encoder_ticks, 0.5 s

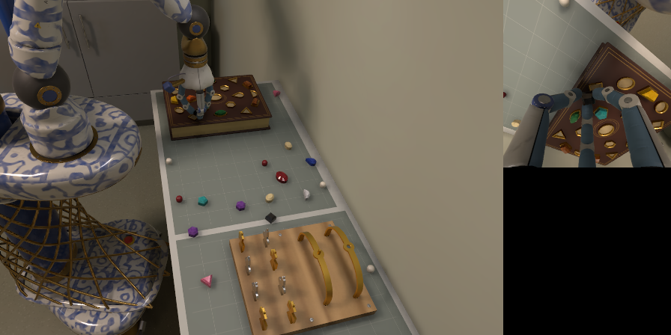R joints -42 12 -17 126 5 41 -90, 373 156 85, 1 0 -100, -38 92 -1, 19, tips 0 -18 146, 16 9 147, -14 8 146. Torso joints 521. Base. Camera 545 -653 711, -1 70 -72, 99 8 7
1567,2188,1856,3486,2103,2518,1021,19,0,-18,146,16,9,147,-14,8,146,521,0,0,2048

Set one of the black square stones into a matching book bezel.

1555,2181,1865,3508,2102,2509,1043,4,0,-13,144,10,4,144,-7,4,143,521,0,0,2048
